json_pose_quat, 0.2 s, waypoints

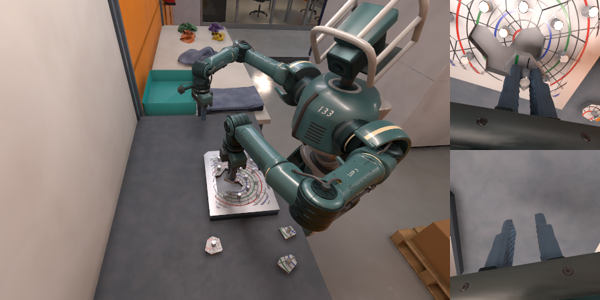R 442 -289 125, 1 1 -100, 25 -97 -1, 26. L 402 53 110, 0 0 -100, -1 100 0, 13. Base. Camera 598 539 693, -23 -70 -68, -96 26 6
{"right": {"position": [0.442, -0.289, 0.125], "rotation": [0.004, -0.992, -0.124, -0.006], "gripper": 0.026}, "left": {"position": [0.402, 0.053, 0.110], "rotation": [0.002, 0.003, -1.000, 0.000], "gripper": 0.013}, "base": [0.000, 0.000, 0.000]}

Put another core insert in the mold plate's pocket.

{"left": {"position": [0.398, 0.008, 0.109], "rotation": [0.002, 0.000, -1.000, 0.001], "gripper": 0.000}}
